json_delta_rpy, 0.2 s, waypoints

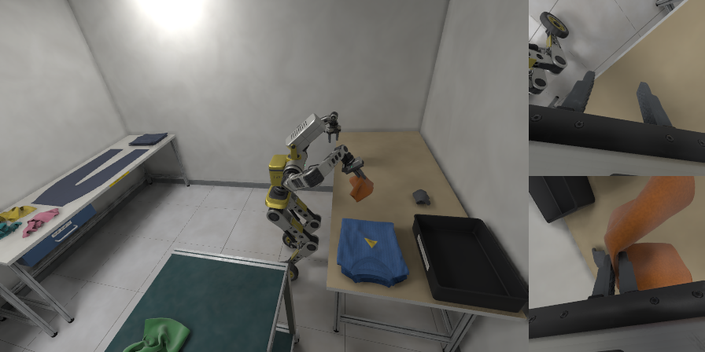R 466 -159 1066, 60 -6 -79, -79 9 -61, 7. L 278 520 981, 0 0 -100, 81 59 0, 60. Base. Camera 332 -1434 1913, -29 79 -54, 96 26 -13

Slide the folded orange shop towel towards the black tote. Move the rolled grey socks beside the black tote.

{"right": {"position": {"x": -0.1, "y": 0.0, "z": 0.1}, "rotation": {"roll": -0.1, "pitch": 0.0, "yaw": 0.1}, "grip": 0.05}}
